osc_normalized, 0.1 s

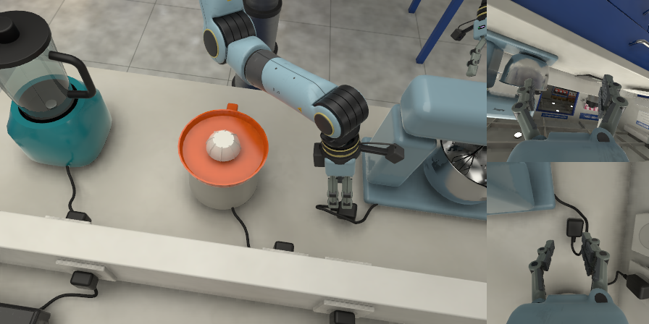R 589 -265 75, 27 12 -96, 66 -74 10, 50. L 592 257 99, 68 -48 -55, 43 87 -23, 104. Camera 705 -648 739, -38 34 -86, 61 79 5

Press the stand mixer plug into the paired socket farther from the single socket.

[0.004, 0.017, -0.006, 0.053, -0.007, -0.043, 0.04, 0.000, 0.000, 0.000, 0.000, 0.000, 0.000, -1.00]
